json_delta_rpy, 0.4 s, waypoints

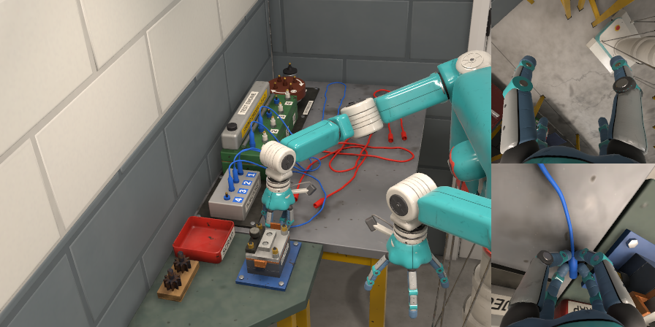R 585 -53 814, 5 6 -100, 55 83 8, 17, tips 0 -12 123, 11 0 124, 0 18 123, -17 0 124. L 328 346 984, 0 -1 -100, -1 -100 1, 126, tips 0 73 123, 73 0 123, 0 -73 123, -73 0 123. Base. Camera 528 1243 1881, 8 -83 -55, -100 -4 -9

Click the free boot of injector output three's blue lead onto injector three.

{"right": {"position": {"x": 0.1, "y": -0.3, "z": -1.3}, "rotation": {"roll": 0.1, "pitch": 0.0, "yaw": 0.0}, "grip": 0.00, "thumb": {"thumb_x": 0.0, "thumb_y": 21.6, "thumb_z": -14.1}, "index": {"index_x": -30.0, "index_y": 0.0, "index_z": -24.1}, "middle": {"middle_x": 0.0, "middle_y": -33.4, "middle_z": -21.8}, "ring": {"ring_x": 32.7, "ring_y": 0.0, "ring_z": -21.3}}, "left": {"position": {"x": -0.2, "y": 0.5, "z": 0.2}, "rotation": {"roll": 0.3, "pitch": -0.2, "yaw": 0.4}}, "base": {"forward": 0.2, "left": 0.0, "turn_left": 0.0}}
